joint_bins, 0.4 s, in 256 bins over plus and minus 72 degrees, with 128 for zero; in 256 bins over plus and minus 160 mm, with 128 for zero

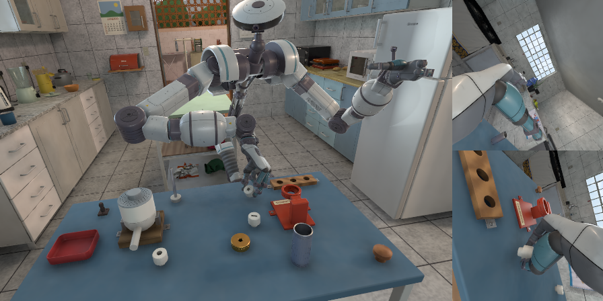R joints 68 70 -65 140 15 -87 46, 548 -323 842, 12 -49 -86, 98 22 1, 19, tips 21 30 153, 23 82 154, 9 56 79. L joints 62 31 -10 115 83 -40 69, 738 104 1262, 1 -99 17, -100 -2 -8, 119, tips 21 13 152, 30 -130 154, 6 -130 154. Torso joints 419. Camera 1193 -757 1388, -80 42 -44, 49 87 -5

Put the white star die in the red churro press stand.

130 114 111 125 93 101 109 7 128 128 128 128 128 128 128 128 128 128 128 128 128 128 128 128 255 128 128 128 128 128 128 128 128 128 128
